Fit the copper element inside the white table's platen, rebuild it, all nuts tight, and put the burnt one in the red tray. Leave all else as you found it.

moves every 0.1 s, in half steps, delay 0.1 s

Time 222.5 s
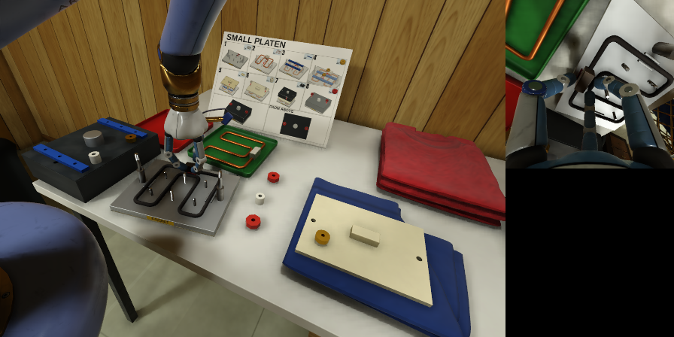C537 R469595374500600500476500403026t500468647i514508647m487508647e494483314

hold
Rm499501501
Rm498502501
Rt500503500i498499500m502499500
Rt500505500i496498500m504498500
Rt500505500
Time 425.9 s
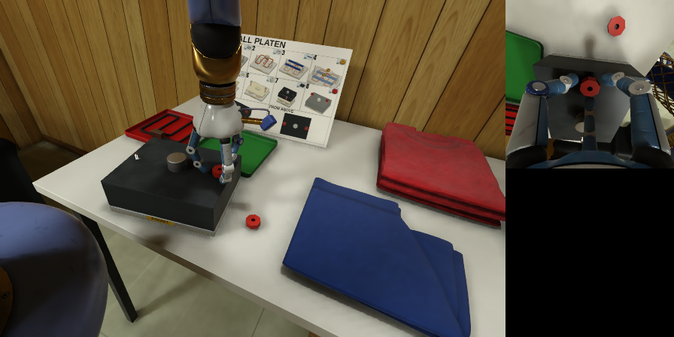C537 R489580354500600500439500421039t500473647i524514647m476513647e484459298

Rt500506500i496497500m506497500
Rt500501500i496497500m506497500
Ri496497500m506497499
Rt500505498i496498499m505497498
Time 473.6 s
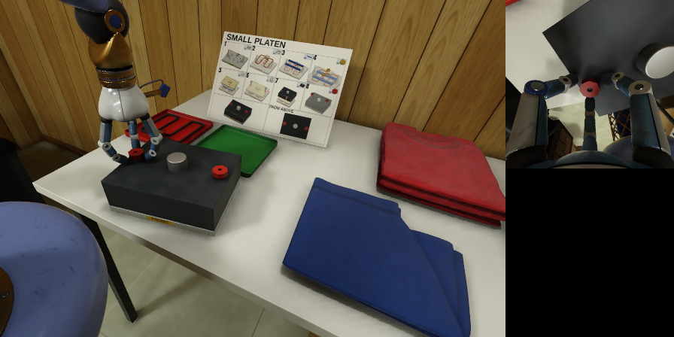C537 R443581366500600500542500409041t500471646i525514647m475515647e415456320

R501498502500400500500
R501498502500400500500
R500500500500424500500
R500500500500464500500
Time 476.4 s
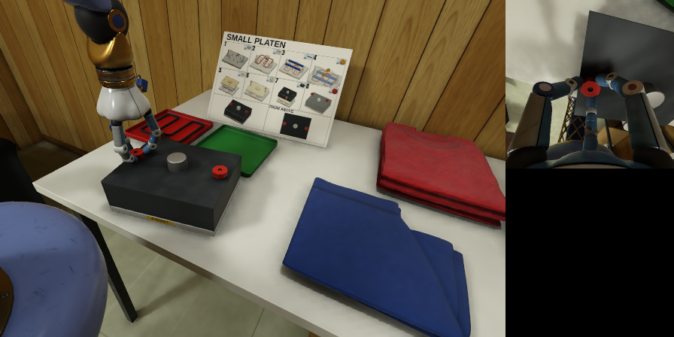C537 R443581366500600499582500443025t500480646i520507646m484513646e422454320

R504498503500536500500i472493485m517481487
R504498503502528499500i471495486m515480488
R502498499500516500500
R500498500500506500500i473498487m517477487
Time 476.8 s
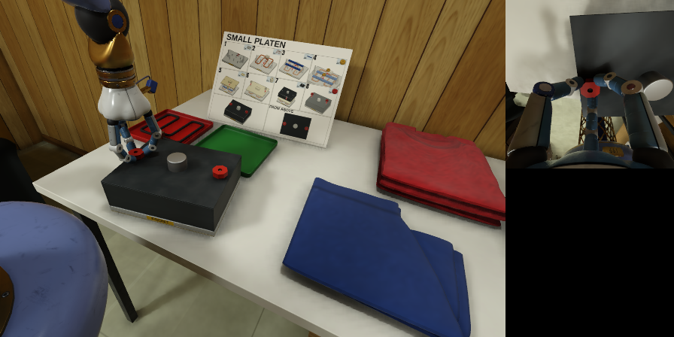C537 R443581366500600500568500426024t500481646i519504646m485514646e420455320

hold
Ri472500487m516476486
hold
Ri472501487m515474486
Rt501517492i471502487
R499498498
Rt501517492i471503487m515474486
hold
Rt501517492i471504486m515473485
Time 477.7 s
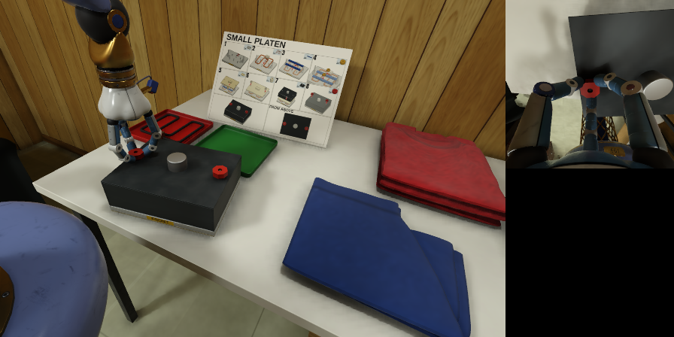C537 R443581366500600500567500426023t500481646i518505646m483513646e419455320

hold
hold
R498496496500516500500
R498496496500530500500
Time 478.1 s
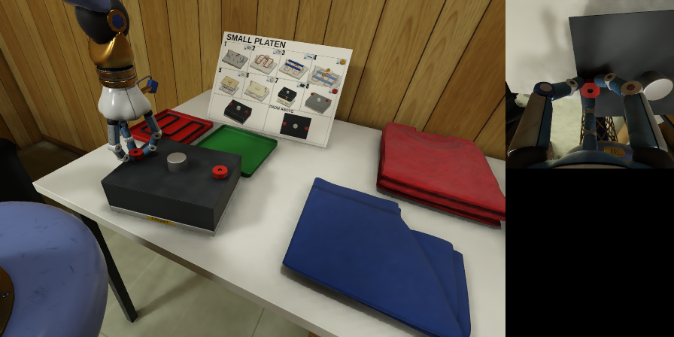C537 R443581367500600500567500426023t500482646i518506646m481511647e419455320

R498498496500534500500
R501498497500534500500
R501498497500524500500
hold
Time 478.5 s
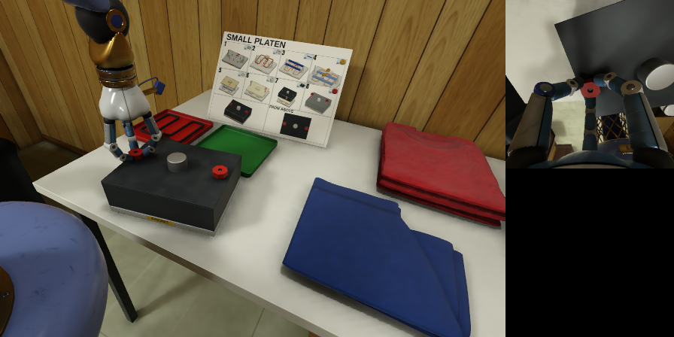C537 R443581367500600500549500413023t500482646i519504646m482513647e417456320

Rt501515492m516473485
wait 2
Rt501508496i486498494m510487493
R498496496t500500501i499500500m501500500
Rt500499500i500501500m499500500
Rt500499500i500503500m497500500
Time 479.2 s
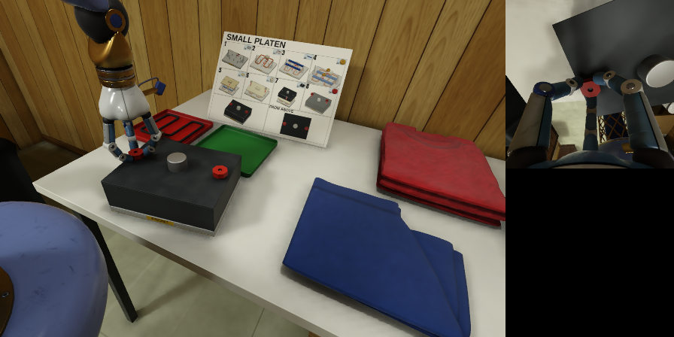C537 R443580366500600500548500412027t500480647i521503646m483514647e417455320

Rt500499499i500503500m497500500
Rt500498499i500503499m497501500
Rt500491500i506508500m493503500
Ri507509500m494501500
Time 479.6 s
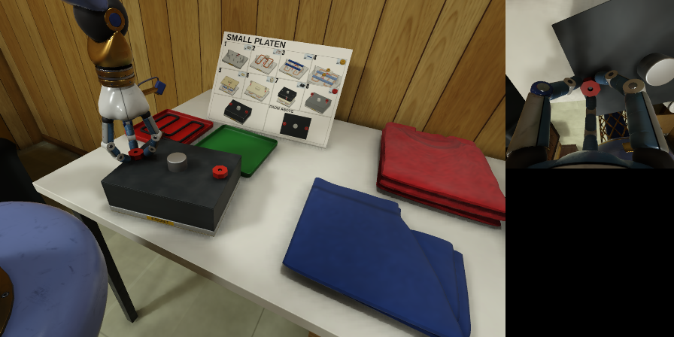C537 R443580366500600500547500412031t500478646i523505646m480514647e417455320

Ri505510500
Ri501505500
Ri498502500
hold
hold
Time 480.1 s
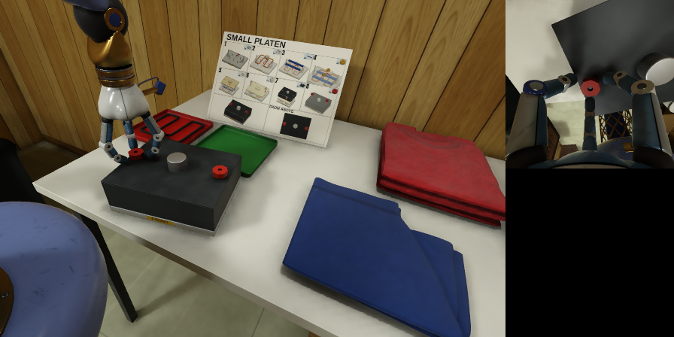C537 R443580366500600500547500412044t500470646i526515646m474515647e417455320

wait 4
Rt500502500i498499500m503498500
Rt500504500i496498500m505497499
Rt500504500m505497500
Rt500504500i496498500m504497500
Rt500504500i496498500m504498500
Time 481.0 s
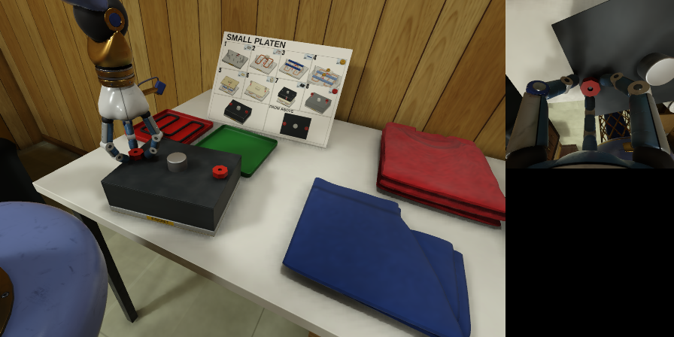C537 R443580366500600500547500412035t500474646i523513646m479513647e417455320

Rt500504500m504497500
Rt500504500i496498500m504497500
Rt500504500i501500500m500500499
Rt500504500i501500500m500500499
Rt500503499i495497498m507496497
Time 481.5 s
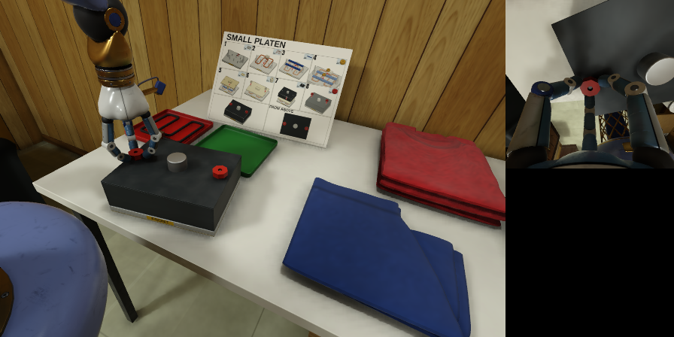C537 R443580366500600500547500412029t500479647i520512647m480511647e417455320

Rt500510495i485491493m517490492
Rt500516491i477487487m525486486
Rt500518491i476487486m525485485
hold
R501498502500498500500t500512495i484491492m517489491
R501498502500484500500
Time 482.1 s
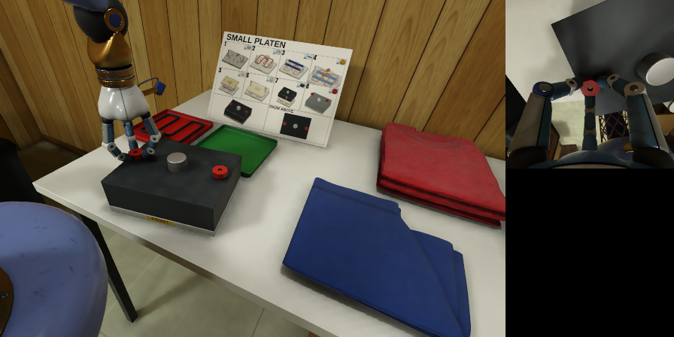C537 R443580366500600500547500412024t500481646i518511646m483510646e417455320

R501498502500468500500t500513494i483490491m518488490
R500500500500460500500t500515493i481488490m521488488
R500500500500458500500t500517492i481485488m525488486
R500498500500458500500t500518491i481483488m527489485
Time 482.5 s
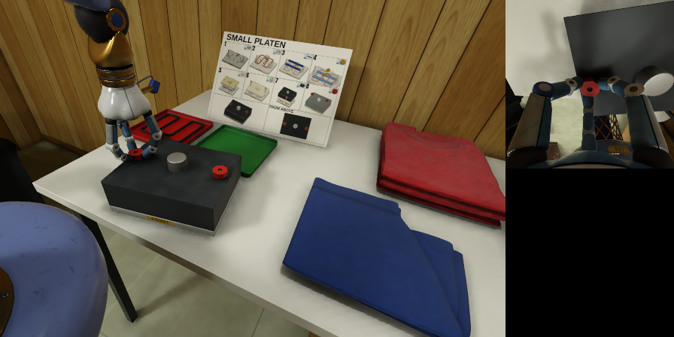C537 R443580366500600500566500425025t500480646i515513645m480507646e419455320

R497498499500458500500i483482488m528491485
R497498499500458500500i485480488m529493485
R498498496500460500500i487478488m530495485
R498498496500474500500i488477488m531497485
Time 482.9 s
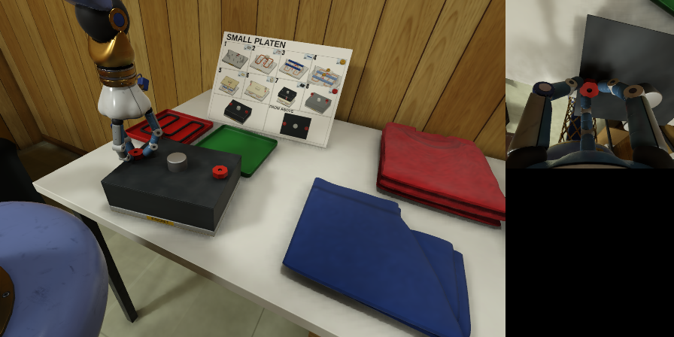C537 R443580367500600500585500448025t500480646i513514645m478504646e422454320

Rm532498485
Rt499518491i485477487m530500486
hold
Rt499517491i485475486m530501486
hold
R501498502500498500500t499518490i484473485m531502484
R501498502500488500500t499519490i483473484m533502484
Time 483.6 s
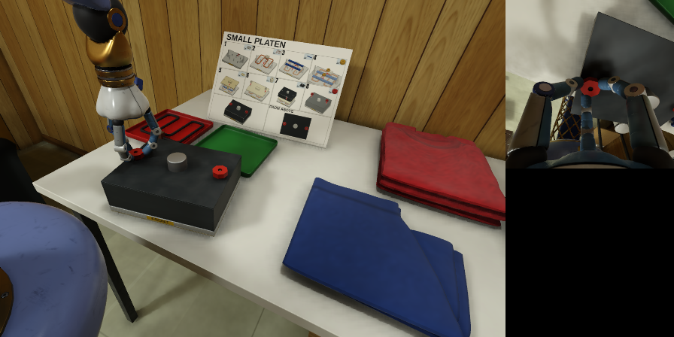C537 R443580366500600500589500454023t500481646i516513646m481504646e422454319

R501498502500480500500t499519490m533502483
R503498501500476500500t499519490
R503498501500476500500t499518490i482473483m534503483
R503498501500484500500
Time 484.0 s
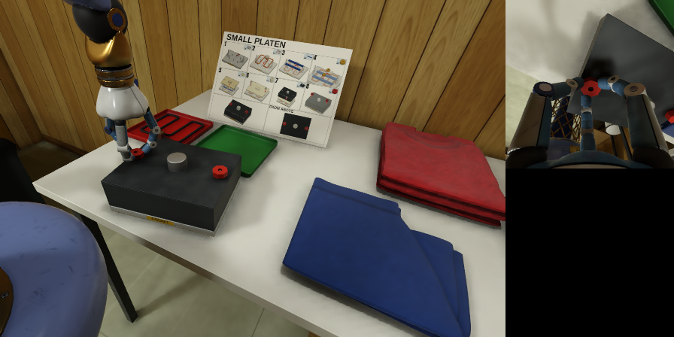C537 R443580366500600500594500466023t500482645i517513646m482503646e423454319

Rt499518490i483472483m534505483
hold
Rt499518491i483471483m533505484
Rt499518491
Rt499518491
Rt499514493i484478487m526502488
Rt500505498i494493497m508499497
Rt500499500i501500500m500501500
Rt500499500i502500500m499502500
Rt500499500i503500500m500503500
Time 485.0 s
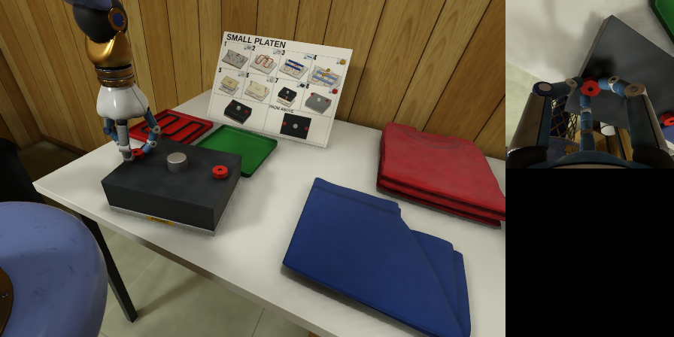C537 R443580366500600500595500470026t500480646i517514646m479502646e424453319

Rt500498500i503500500m500503500
Rt500495500i505502500m496506500
Rt500493500i504501500m495508500
Rt500495500m496509500
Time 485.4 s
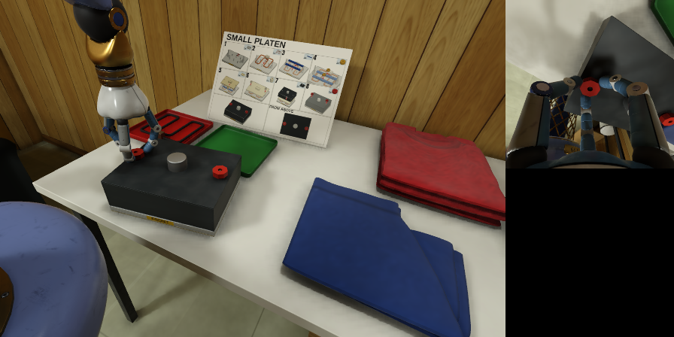C537 R443580366500600500595500470031t500477646i521514646m478505646e424453319

Rm499506500
Rt500499501i501499501
hold
R500500500500506500500
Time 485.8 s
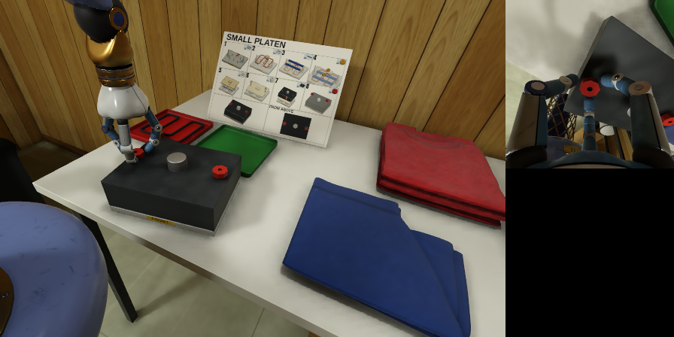C537 R443580366500600500596500470040t500472646i524515646m475514646e424453319

R500500500500542500500
R500500500501580502500
R500500500500598500500
R500500500500600500500
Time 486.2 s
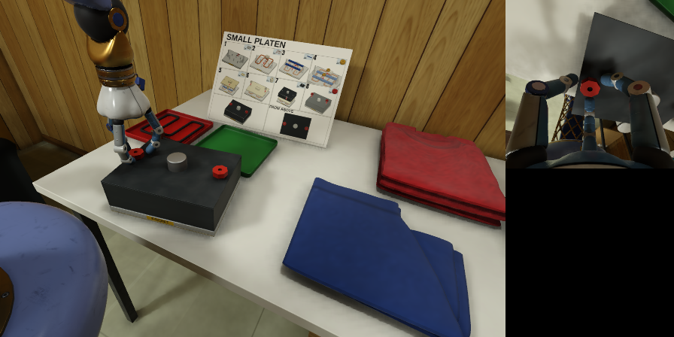C537 R443580366500600500582500443040t500472647i524514647m475514646e422454320

R500500500500600500500
R502500499500600500500
R500500500500600500500
R500500500500594500500
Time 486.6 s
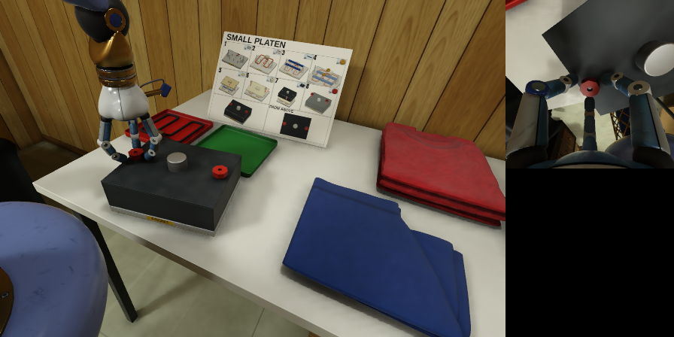C537 R443580366500600500512500401040t500472647i524514647m475514646e413457321

R500500500500558500500
R500500500500520500500
hold
hold
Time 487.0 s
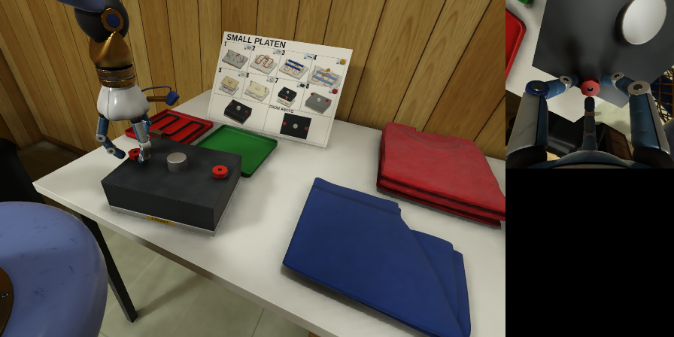C537 R443580366500600500476500403040t500472647i524514647m475514646e410458321

hold
R500500500500500500500
R502500499
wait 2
R500500500
hold
Rt500504500i497498500m502499501
Rt500506500i495497500m503498501
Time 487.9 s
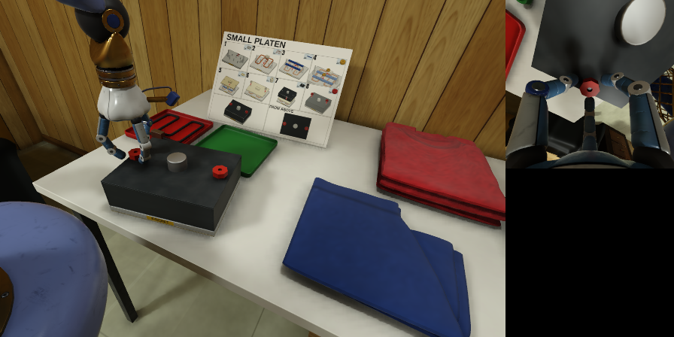C537 R443580366500600500477500403040t500472647i524514647m475514646e410458321

Rt500506500i495497500m504498501
Rt500506500i495497500m505497500
Rt500506500i495497500m506497500
Rt500503499i499499499m506497499
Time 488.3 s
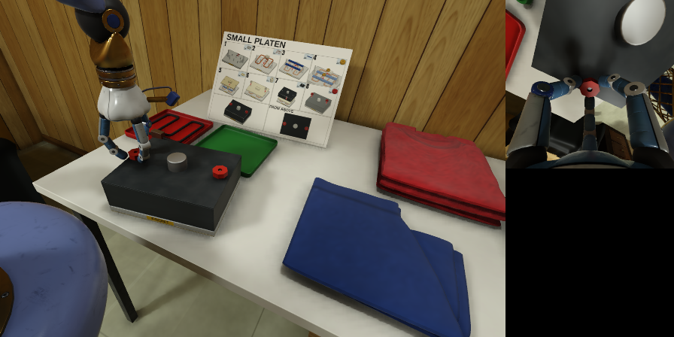C537 R444580366500600500477500403030t500478647i520511647m479512647e410458321

Rt500505498i493496497m506497497
Rt500514493i482490490m517490491
Rt500519491i476486486m521487487
Rt500518491i478487487
R500498500500498500500
R500498500500484500500
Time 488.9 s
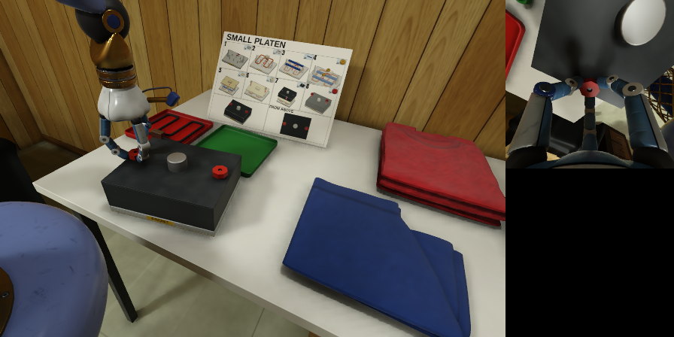C537 R444581366500600500477500403024t500480646i517511647m482511646e410458321

R500498500500468500500
R500498500500460500500
R498498501500458500500t500519490i479483485m524488486
R497498499500458500500t500522488i478480483m529489483
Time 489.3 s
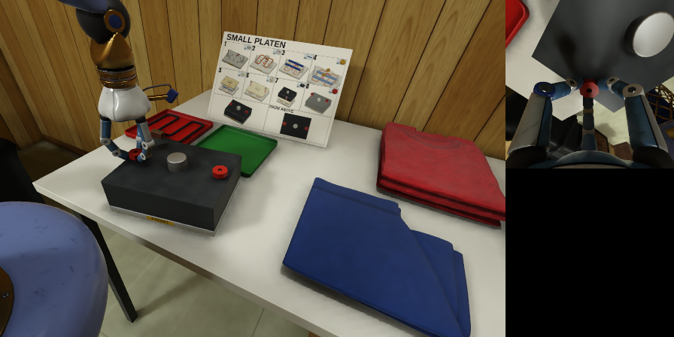C537 R444581366500600500499500400025t500480646i514513646m479508646e412458321

R497498499500458500500t500523487i477477481m532489480
R496498500500458500500m534490480
R495498498500460500500i480477483m535492481
R494498497500474500500m536494480
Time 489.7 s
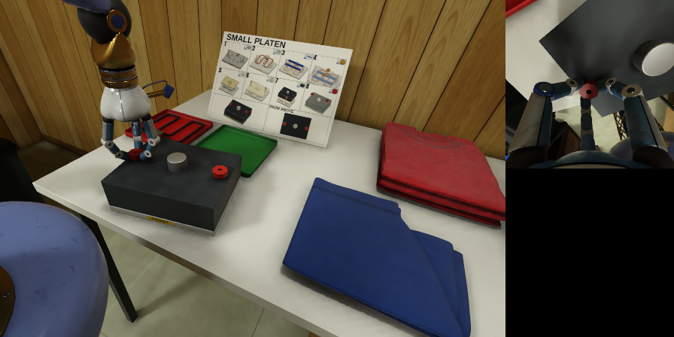C537 R444581367500600500528500404024t500481646i512513645m477504646e415456321

Ri482476484m537496480
hold
Rt499523488i482475483m538496480
hold
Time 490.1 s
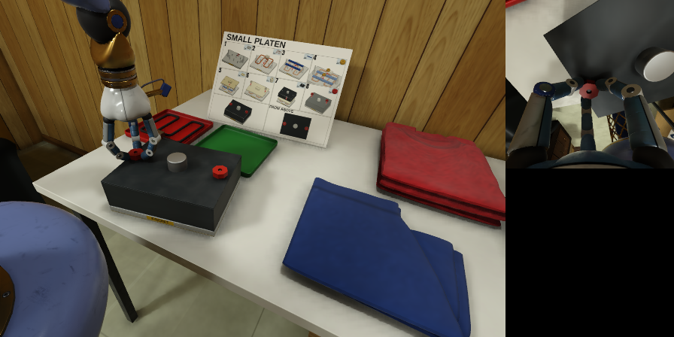C537 R444581367501600500535500406023t500481646i513511646m478506646e416456321

hold
R496498497498474501500t499522489i480479484m536495481
R496498497500448500500t499520489i480482485m532494482
R499498498500424500500t499519490i478485486m529492484
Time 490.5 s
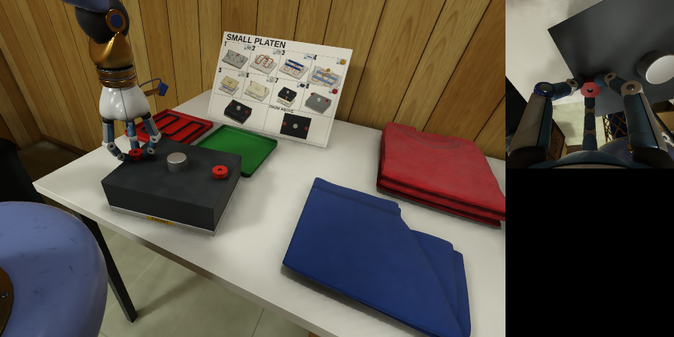C537 R443581366500600500546500411023t500482646i519504646m483512646e417456321

R502498499500408500500t499518491i475491486m524488485
R503496501500402500500t499517491i473495487m520486487
R503496501500402500500t499516492i473497488m519485488
R503496501500402500500t499516492i473497488m519485488
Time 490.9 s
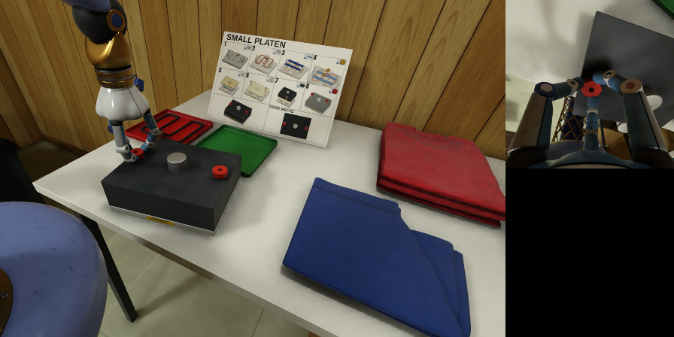C537 R443581366500600500591500459023t500482646i521502646m485514646e422454320

R503496501500402500500t499516492m520485487
R503498501500402500500i475495487
R502498499500400500500
R502498499500400500500i476494488m523488486
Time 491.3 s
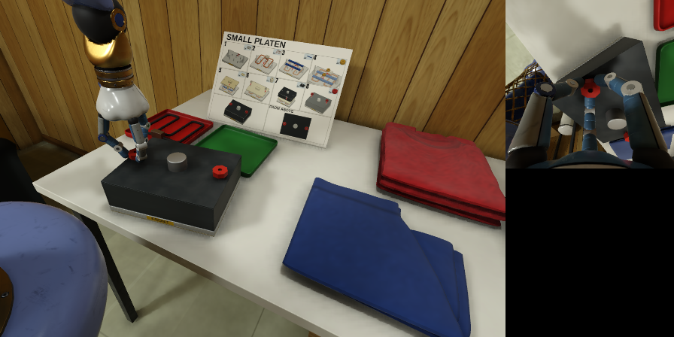C537 R443581366501600500595500530023t500482646i518506646m481511647e429453319

R502498499500408500500
R503496501500444500500
R503498501501480502500i476495488
hold
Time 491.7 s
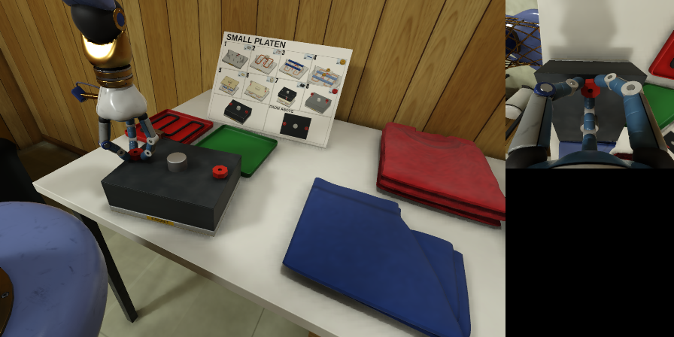C537 R443581366500600500567500574023t500482646i518507646m481511647e434452318

R501498502500500500500
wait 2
Rt500511495i482496492m519491491
Rt500504499i493499498m507497498
Rt500499500i501500500m499500500
R503498501t500499500i501501500m499501500
Rt500499499i501501499m499501499
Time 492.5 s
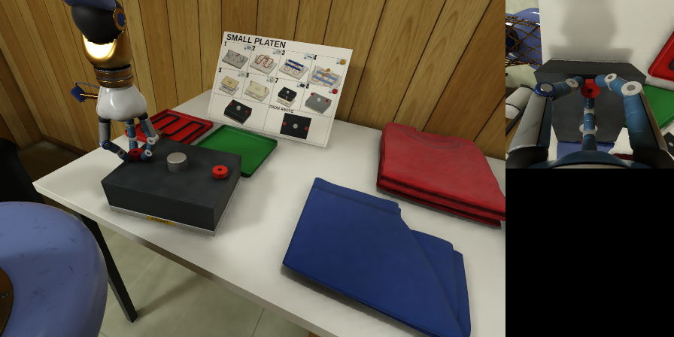C537 R443580366500600500566500575027t500480647i519507647m479511647e434452318

Rt500499499i501502499m499502499
Rt500495500i505504500m496503500
Rt500492500i506506500m496503500
Ri504505500m498502500
Rt500497500i502503500
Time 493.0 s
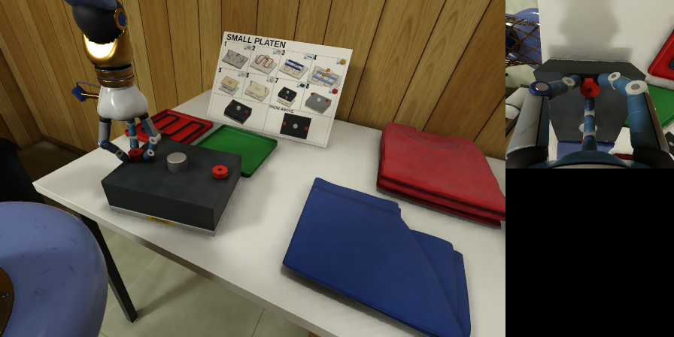C537 R443580366500600500567500575036t500475646i523511646m476514647e434452318

R500500500500492500500
R500500500500452500500
R502500499500408500500
R502498499500386500500
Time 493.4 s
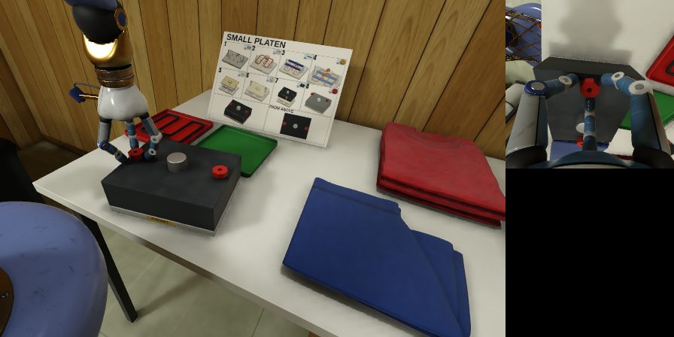C537 R443581366500600500555500584041t500472646i525514646m475515647e435452318

R502498499500382500500
R500500500499382498500
R500500500499382498500
R500500500500382500500
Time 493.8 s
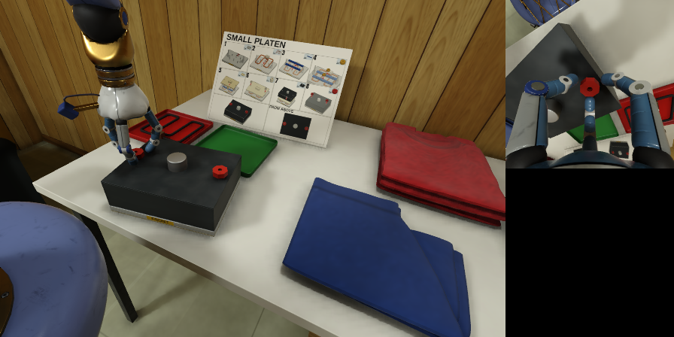C537 R443580366500600500472500596041t500472646i525514646m475515647e443452317

R500500500500382500500
R500500500500382500500
R500500500500382500500
R502500499500384500500
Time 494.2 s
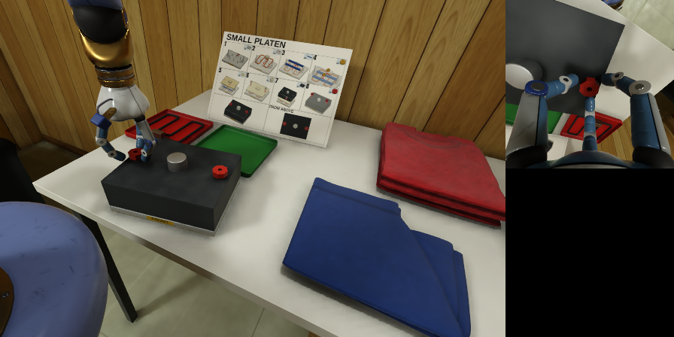C537 R443580366500600500408500539041t500472646i525514646m475515647e451453317

R502500499499384498500
R500500500499382498500
R498500501500390500500
R500498500500432500500
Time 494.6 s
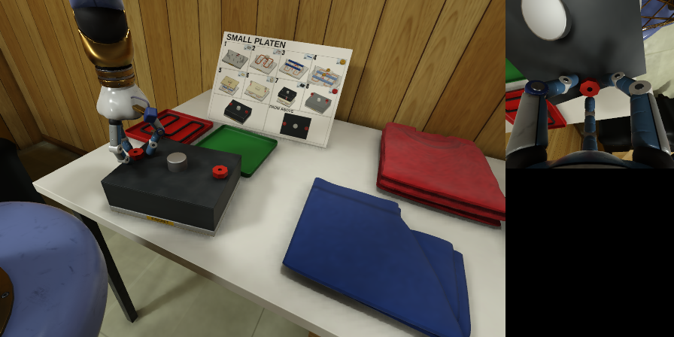C537 R443581366500600499411500454041t500472646i525514646m475515647e459455316

R500500500500476500500
R500500500
hold
hold
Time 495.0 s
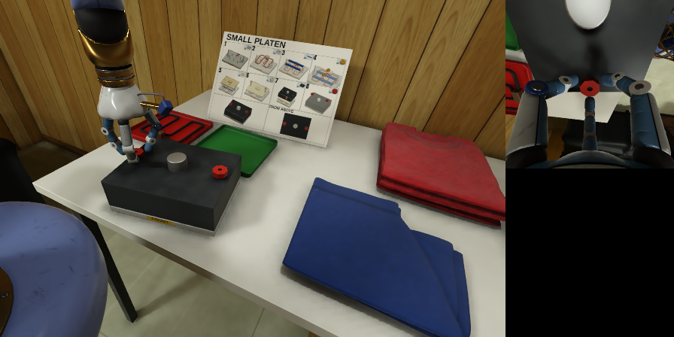C537 R443581366500600500430500429041t500472646i525514646m475515647e462456316

hold
R500504500
R500508500
R500510500
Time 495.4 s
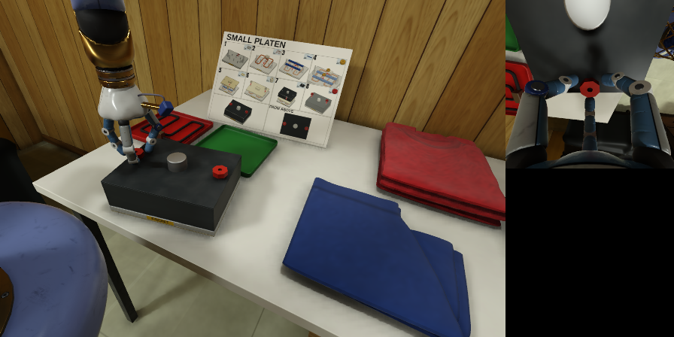C537 R443581366500600500429500429041t500472646i525514646m475515647e462456316

R500510500
hold
Ri500500501
Rt500502500i497499500m504497499
Rt500506498i492496497m510494496
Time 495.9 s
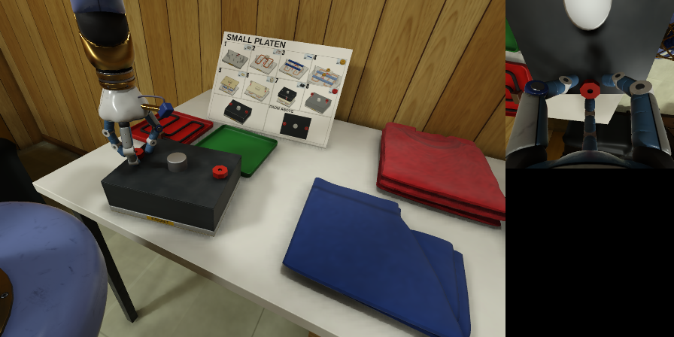C537 R443582366500600500429500429041t500472646i525514646m475515647e462457317

Rt500511496i487492495m514491494
Rt500509497i489494496m510494496
Rt500503500i495497499m505497499
Rt500499501i498500500m503500500
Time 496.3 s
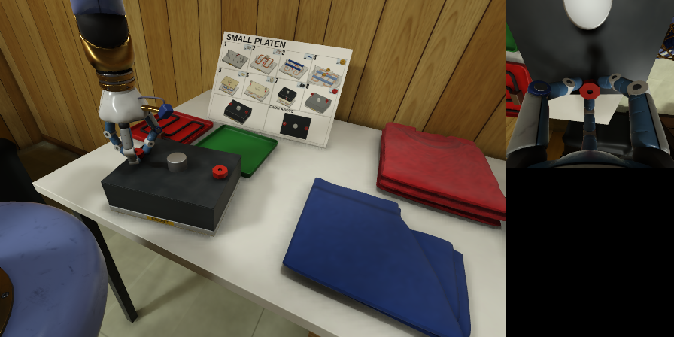C537 R443582366500600500429500429027t500479644i520511644m481510644e462457317

R500502500500500500500t500498501i500501501m500501500
R500498500t500497501i501502501m500501500
R500490500t500497501i502502501m499502500
R500490500i501501501m499501501
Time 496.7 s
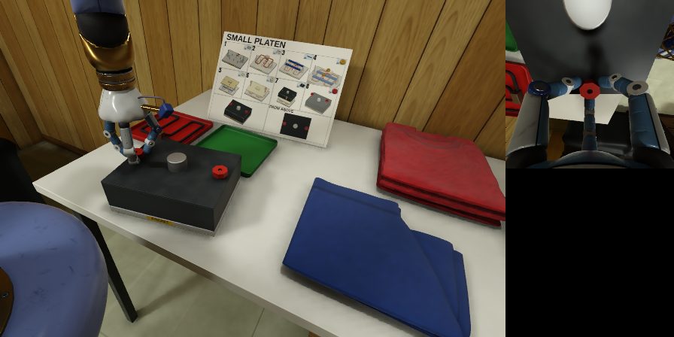C537 R443581366500600500429500429031t500476645i521512645m481511645e462456316

Rt500496502i504502502m495503502
R500498500t500496501
Rt500497501
hold
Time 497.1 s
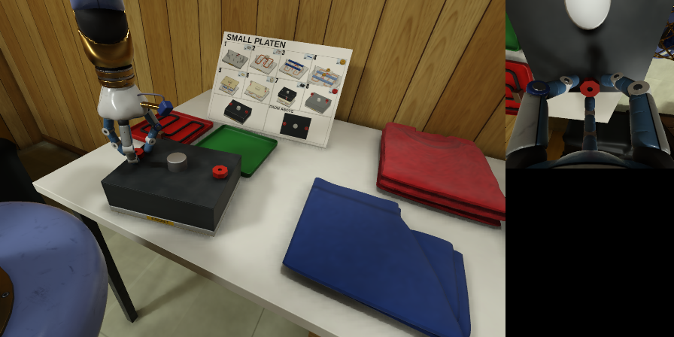C537 R443581366500600500429500429040t500472646i524514647m476514647e462456316

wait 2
Rt500505500i495497500m504497500
hold
Rt500505500i495497500m505497500
Rt500505500i494497500m505497500
